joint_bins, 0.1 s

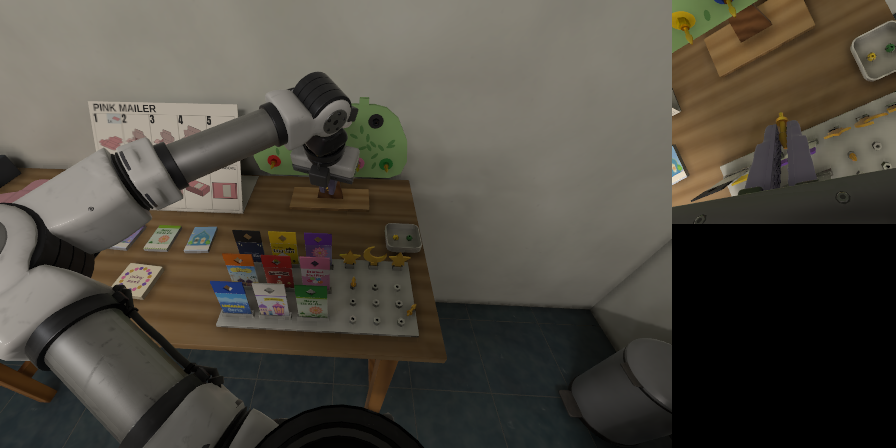R joints -66 105 75 116 89 82 141, 740 33 978, 41 0 -91, -24 -97 -10, 8. Torso joints 546. Base. Camera 252 2 1342, 72 2 -69, 3 -100 0

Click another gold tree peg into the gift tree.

126 125 128 126 139 119 125 0 128 128 128 128
